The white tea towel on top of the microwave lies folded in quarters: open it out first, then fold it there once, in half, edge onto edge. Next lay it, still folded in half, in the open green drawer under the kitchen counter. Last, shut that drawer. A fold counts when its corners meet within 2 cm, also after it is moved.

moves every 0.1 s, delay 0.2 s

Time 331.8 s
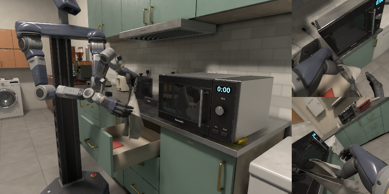C511 R478562491591533524526499403044t515518624i521576626m504576625r487577622l472578609e349548525 L483541506515597481411504454000t513461625i519449626m504449626r487453621l473451609e419539560

hold
hold
R499499501
hold
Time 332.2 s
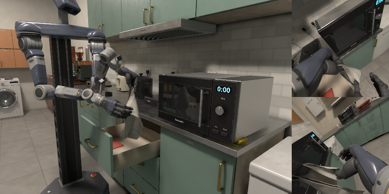C511 R478562488591533524526499403044t515518624i521576626m504576625r487577622l472578609e350547523 L483541506515597481411505454000t513461625i519449626m504449626r487453621l473451609e419539560

hold
hold
hold
hold
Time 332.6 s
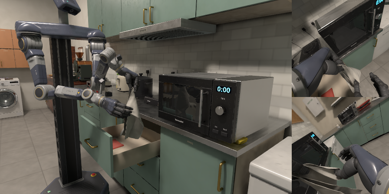C511 R478562488591533524526499403044t515518624i521576626m504576625r487577622l472578609e350547523 L483541506515597481411505454000t513461625i519449626m504449626r487453621l473451609e419539560

Rt500505500i500495500m500495500r500494500l500494500
R498499502
R498499503t500505500i500495500m500495500r500494500l500495500
R499500503t500504500i500494500m500495500r500494500l500495500
